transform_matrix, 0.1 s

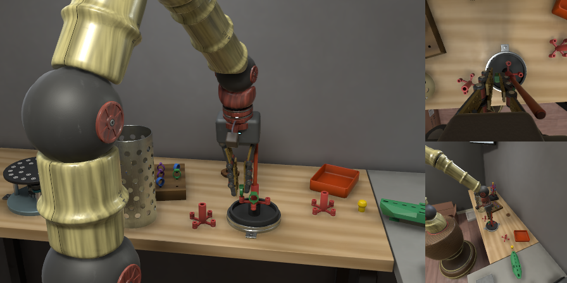R 453 -293 89, 13 -8 -99, -30 -95 3, 14. Base. Camera -527 -82 606, 91 -14 -38, -15 -99 0
matrix: 0.945 -0.300 0.132 0.453 -0.292 -0.953 -0.077 -0.293 0.149 0.035 -0.988 0.089; gripper: 0.014
base: 0.000 0.000 0.000

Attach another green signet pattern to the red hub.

matrix: 0.945 -0.300 0.131 0.452 -0.292 -0.953 -0.075 -0.293 0.148 0.033 -0.988 0.093; gripper: 0.024
